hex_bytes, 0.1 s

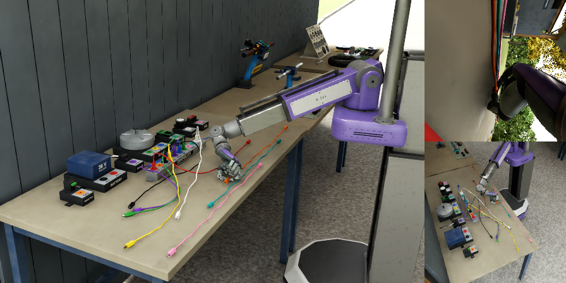R 65 801 1608, -35 59 -73, 88 -7 -47, 0, tips 17 35 104, 19 60 104, 7 32 76, -8 28 69, -17 30 59. Base. Camera 805, 0 37 93, 100 -1 0

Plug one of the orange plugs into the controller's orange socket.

7CC8017CF800800800FFF8047EE80F80180F810800800800800800800800800800800800800
